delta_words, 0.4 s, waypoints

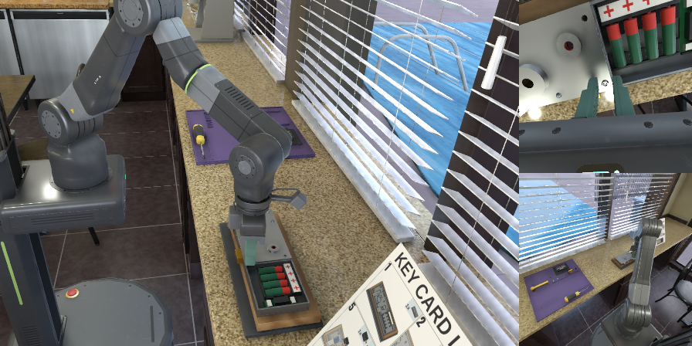R 11 607 695, 0 100 0, 3 0 -100, 17. Base. Camera 1544, 3 51 86, 100 -5 0

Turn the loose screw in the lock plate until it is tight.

R right 0 ccw 51 close 3 B500500500
